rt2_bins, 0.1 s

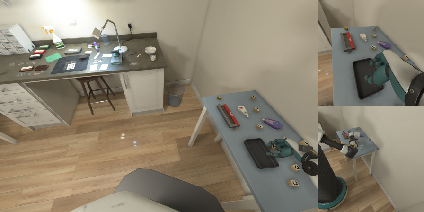R 449 -424 918, 11 42 -90, 97 -25 0, 22, tips 15 21 124, 15 72 125, 7 43 74, -10 40 66, -21 39 59. Base. Head 18 50. Camera 66 18 1519, 61 20 -77, 31 -95 -1

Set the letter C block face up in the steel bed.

0 128 123 129 122 130 114 197 128 128 128 128 128 128 128 128 128 128 128 128 128 128 128 128 128 128 128 128
